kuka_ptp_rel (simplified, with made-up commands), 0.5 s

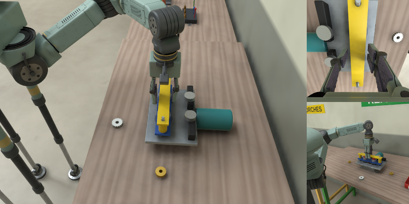R joints -43 112 77 99 66 99 30, 695 -86 136, 0 0 -100, -100 0 0, 46. Torso joints 602. Base. Camera 708 -646 670, -6 70 -71, 100 7 -1

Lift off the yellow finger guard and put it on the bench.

PTP_REL {A1 -0.06, A2 -0.07, A3 0.05, A4 0.07, A5 0.06, A6 -0.07, A7 0.01}
GRIP(30.2)
